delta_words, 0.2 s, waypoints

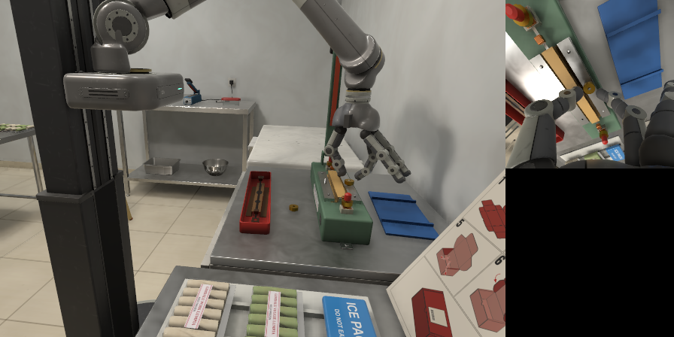R 264 256 776, 3 100 -2, 80 -3 -60, 22, tips 0 -24 176, 30 125 157, 0 21 178, -30 125 157. Base. Camera 366, 1 32 95, 100 -3 0

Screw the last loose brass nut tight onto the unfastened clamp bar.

R left 24 up 23 near 4 cw 10 open 9t500495500i500500500m500505500r500500500 B500500500
